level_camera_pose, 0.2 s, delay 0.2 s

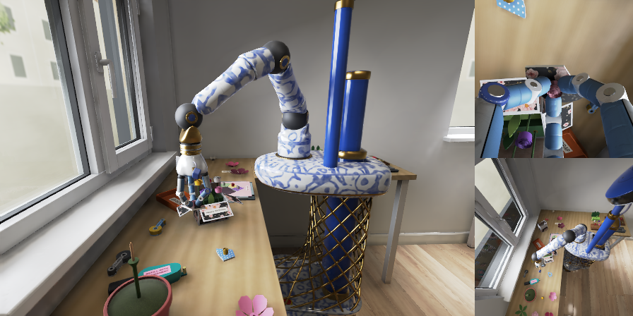R -136 305 653, -1 100 -1, -98 -1 20, 10, tips 0 -12 145, 12 7 145, -12 6 145. Base. Camera 445, 0 26 97, 100 2 0
R466576413499600499402499520010t500500500i500500500m500500500 B500500500

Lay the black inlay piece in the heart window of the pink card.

R469561435500600500406500465000t500517490i477486484m523488484
